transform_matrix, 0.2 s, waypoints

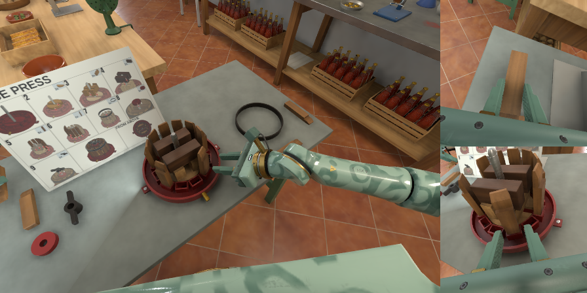R 404 -50 109, 44 72 -55, 85 -52 0, 35. L 455 609 52, 61 27 -75, 51 -85 11, 29. Base. Camera 122 -9 591, 57 -8 -82, -13 -99 0
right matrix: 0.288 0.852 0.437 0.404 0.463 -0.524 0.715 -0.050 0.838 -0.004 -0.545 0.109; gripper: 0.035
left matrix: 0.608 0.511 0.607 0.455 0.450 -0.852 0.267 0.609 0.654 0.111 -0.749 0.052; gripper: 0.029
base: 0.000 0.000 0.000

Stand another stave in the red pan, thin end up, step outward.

right matrix: 0.349 0.839 0.418 0.411 0.495 -0.544 0.678 -0.101 0.796 -0.029 -0.605 0.128
left matrix: 0.550 0.594 0.587 0.427 0.641 -0.751 0.158 0.562 0.535 0.289 -0.794 0.074; gripper: 0.019
